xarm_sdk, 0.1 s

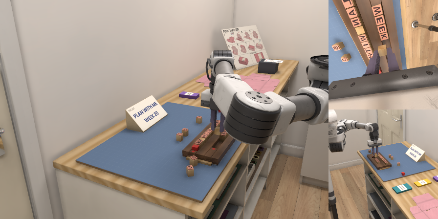R 551 6 83, 1 0 -100, -100 6 -1, 19. Base. Camera 286 883 498, 44 -82 -36, -89 -46 -2
arm.set_servo_cartesian([550.6, 5.7, 83.1, -179.4, 0.1, -93.5])
arm.set_gripper_position(145)
base.move(0.0, 0.0, 0.0)

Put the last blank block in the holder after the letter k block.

arm.set_servo_cartesian([541.4, 1.6, 79.1, -179.8, -0.2, -91.8])
arm.set_gripper_position(0)
